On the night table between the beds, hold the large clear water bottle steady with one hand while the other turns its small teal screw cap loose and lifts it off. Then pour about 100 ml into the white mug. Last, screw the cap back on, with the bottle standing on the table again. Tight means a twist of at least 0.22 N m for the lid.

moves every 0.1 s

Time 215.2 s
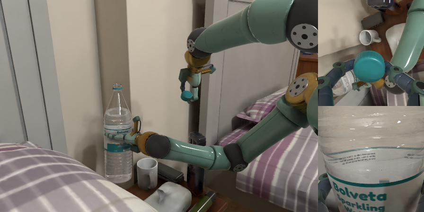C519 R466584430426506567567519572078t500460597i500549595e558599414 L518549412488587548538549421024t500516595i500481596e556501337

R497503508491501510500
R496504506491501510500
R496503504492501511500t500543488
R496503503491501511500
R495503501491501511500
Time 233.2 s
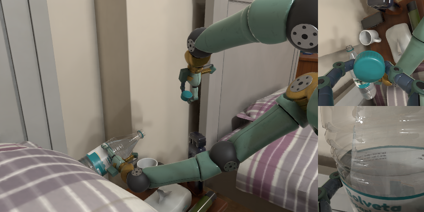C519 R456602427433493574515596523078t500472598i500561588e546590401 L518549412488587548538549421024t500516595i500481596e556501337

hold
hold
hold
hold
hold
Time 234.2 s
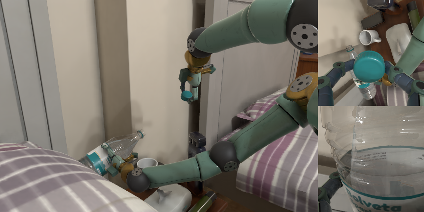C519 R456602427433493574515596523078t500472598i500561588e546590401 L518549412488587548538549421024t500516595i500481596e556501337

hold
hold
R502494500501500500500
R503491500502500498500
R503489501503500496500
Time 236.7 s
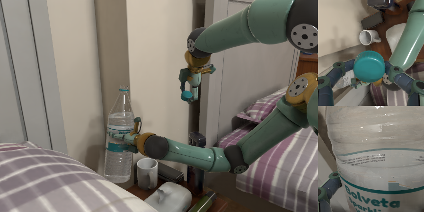C519 R466584430426506567567523571078t500471598i500560589e558600412 L518549412488587548538549421024t500516595i500481596e556501337

R506491487509499490500
R509492480509497490500
R513492474507495491500
R517493469505494494500
R519494466503492497500
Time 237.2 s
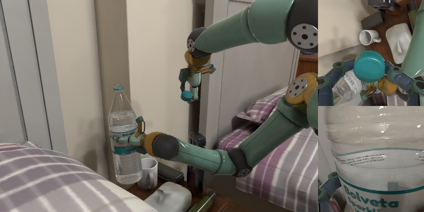C519 R471581418423508563563502577078t500470598i500559589e560602410 L518549412488587548538549421024t500516595i500481596e556501337

R519496465502492499500
R520496466501492500500
R522496467500491500500e510506496
R524497468500491500500t500537486i500423490e511505498
R526498471501491500500
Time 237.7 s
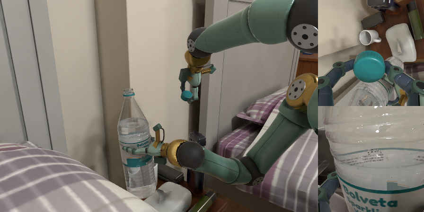C519 R483580400413509549550501587078t500469598i500558590e568607407 L518549412488587548538549421024t500516595i500481596e556501337

R528498473501491500500
R531499476501491499500 L502502497498502501500
R533499479501491499500 L504504494496505501500
R534500482501491500500 L505506490494509501500
R534502484500491500500 L505507487493511501500
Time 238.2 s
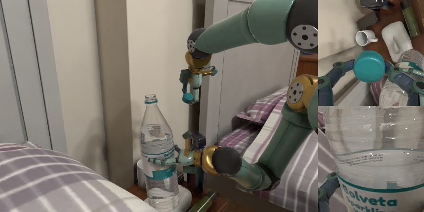C519 R500580387406509534534500594078t500469598i500558590e580611407 L519550410491589544531544416024t500516595i500481596e555501337

R533506485500492500500 L505507486492512501500
R530512487501493500500 L505507486491512501500
R523520490501494500500 L504507485491512501500
R515526493501496500500 L503507485492512501500
R508529497 L503506484492512502500
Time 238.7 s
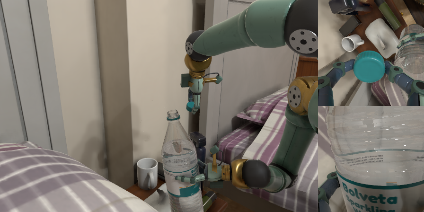C519 R514591381403509521521500598078t500469598i500558590e597613413 L521554401498596529507529405024t500516595i500481596e554502334

R503529499 L502506484491512502500
R501527499 L502505484491512501500
R501525499 L501505484492512501500
R501519500 L501504484492512501500
R501512500 L501504484491511502500
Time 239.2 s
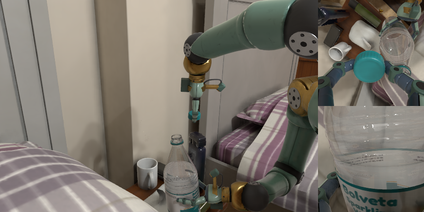C519 R514604381403509521521500598078t500469598i500558590e601612415 L522556393501599515486515402024t500516595i500481596e553503333

R501505499 L500504484491511502500
L499503484492512501500
L499503487494510501500
L500502491495506501500e497503498
L501501495497503500500
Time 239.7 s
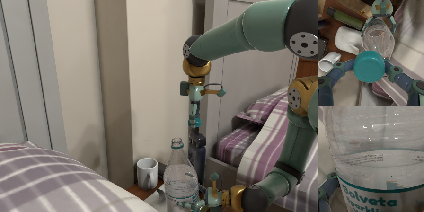C519 R514606380403509521521500598078t500469598i500558590e601612415 L521558386500600501468501405024t500516595i500481596e552503332

hold
hold
hold
hold
hold
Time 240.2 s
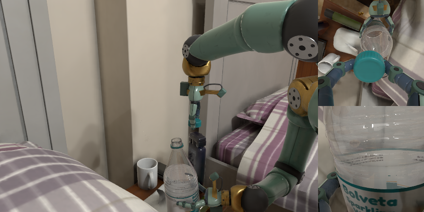C519 R514606381403509521521500598078t500469598i500558590e601612415 L521558386500600500467500406024t500516595i500481596e552503332

hold
hold
hold
hold
hold
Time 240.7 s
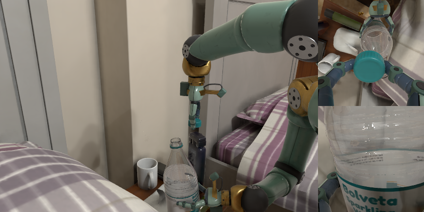C519 R514606380403509521521500598078t500469598i500558590e601612415 L521558386500600500467500405024t500516595i500481596e552503332

hold
hold
hold
hold
hold
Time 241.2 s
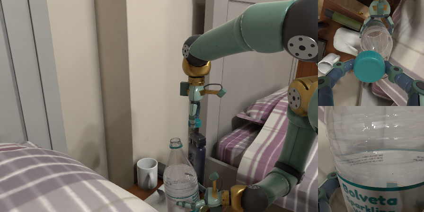C519 R514606380403509521521500598078t500469598i500558590e601612415 L521558386500600500467500405024t500516595i500481596e552503332

hold
hold
hold
hold
hold
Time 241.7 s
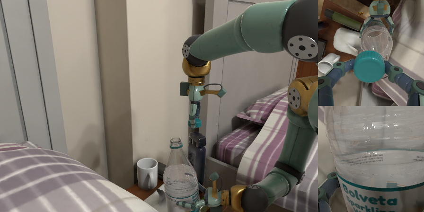C519 R514606381403509521521500598078t500469598i500558590e601612415 L521558386500600500467500405024t500516595i500481596e552503332

hold
hold
hold
hold
hold
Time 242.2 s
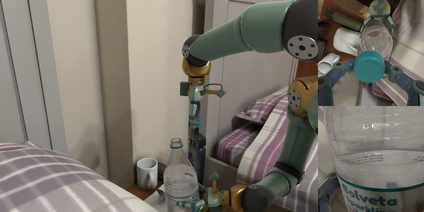C519 R514606381403509521521500598078t500469598i500558590e601612415 L521558386500600500467500405024t500516595i500481596e552503332

hold
hold
hold
hold
hold
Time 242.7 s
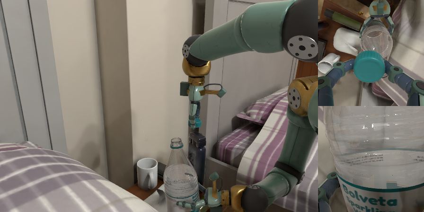C519 R514606381403509521521500598078t500469598i500558590e601612415 L521558386500600500467500405024t500516595i500481596e552503332

hold
hold
hold
hold
hold
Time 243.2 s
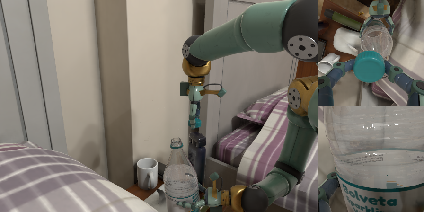C519 R514606381403509521521500598078t500469598i500558590e601612415 L521558386500600500467500405024t500516595i500481596e552503332

hold
hold
hold
hold
hold
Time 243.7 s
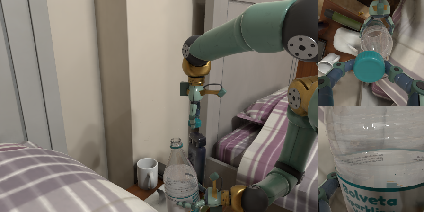C519 R514606381403509521521500598078t500469598i500558590e601612415 L521558386500600500467500405024t500516595i500481596e552503332

hold
hold
R498501499
R495504498
R492506496
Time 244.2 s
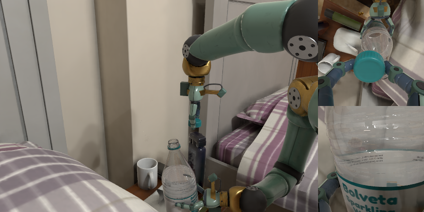C519 R513607380403509521522500598078t500469598i500558590e600612414 L521558386500600500467500405024t500516595i500481596e552503332

R492506496
R494505497
R497505498
R500504499 L500503498
R501503499 L499505497t500473485
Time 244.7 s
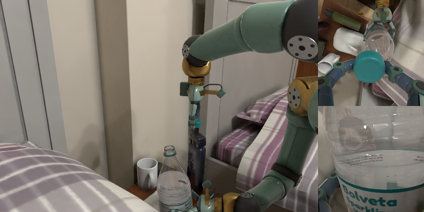C519 R510610379403509521522500598078t500469598i500558590e598613412 L520558386500600500467500405024t500516595i500481596e551503332

R502502499e497500503 L498507496
R504502499 L497510496
R505502500 L496511495
R506502500 L496510495
R506502499 L495510496
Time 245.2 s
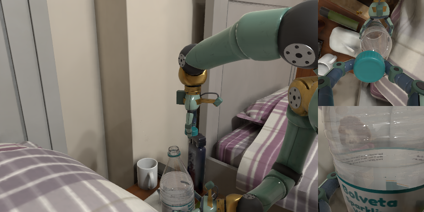C519 R512611379403508521522500598078t500469598i500558590e599613414 L518563384501600500467500406024t500516595i500481596e550506331

R507502499 L495510496
R506502499 L497509496
R505502500 L497508496
R504501500 L497508497
R503501499 L498507497
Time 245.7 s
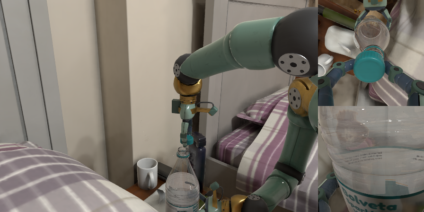C519 R515611379403508521522501598078t500468598i500557591e601612414 L515568382500600500467500405024t500516595i500481596e547509330

L499505498
R501501500502500499500 L499504498
hold
hold
hold
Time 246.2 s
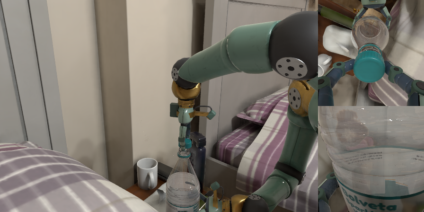C519 R515612379403509521522501598078t500468598i500557591e601612414 L515570382500600500467500405024t500516595i500481596e547509330

hold
hold
hold
hold
hold
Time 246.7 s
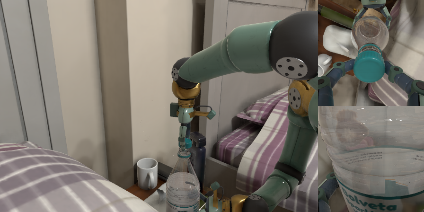C519 R515612379403509521522501598078t500468598i500557591e601612414 L515570382500600500467500405024t500516595i500481596e547509330

hold
hold
Rt500538486i500425490
hold
hold
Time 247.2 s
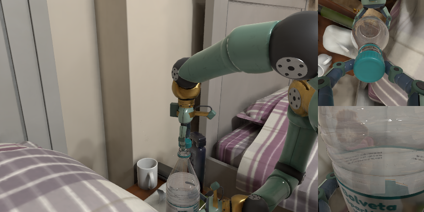C519 R515612379403509521522501598078t500468598i500557591e601612414 L515569382500600500467500405024t500516595i500481596e547509330

hold
hold
hold
hold
hold
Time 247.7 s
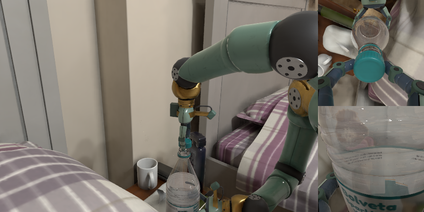C519 R515612379403509521522501598078t500468598i500557591e601612414 L515569382500600500467500405024t500516595i500481596e547509330

hold
hold
hold
hold
hold
